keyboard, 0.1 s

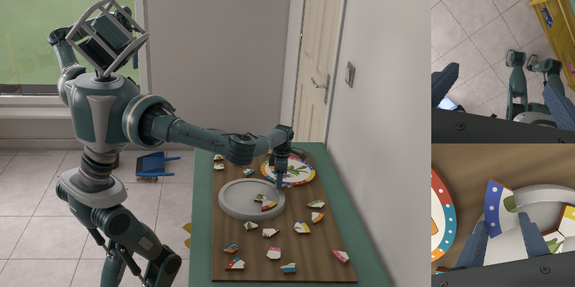R 256 956 1503, 1 100 -1, -12 -1 -99, 41. L -377 634 1952, 1 100 0, 71 -1 -71, 110. Base. Camera 1033, 1 47 89, 100 -1 0

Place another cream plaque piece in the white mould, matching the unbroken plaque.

R> a9 f1 w5 e10 x8
